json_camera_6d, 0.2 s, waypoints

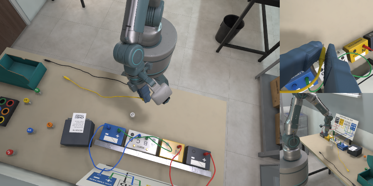R 29 23 724, 26 59 76, 58 53 -61, 10. Base. Camera 830, 4 -42 -91
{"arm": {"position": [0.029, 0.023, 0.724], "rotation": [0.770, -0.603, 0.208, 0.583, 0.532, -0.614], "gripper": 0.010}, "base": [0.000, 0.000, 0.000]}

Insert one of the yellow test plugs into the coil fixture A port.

{"arm": {"position": [0.066, 0.093, 0.698], "rotation": [0.633, -0.600, 0.490, 0.772, 0.446, -0.452], "gripper": 0.007}, "base": [0.001, 0.000, 0.001]}
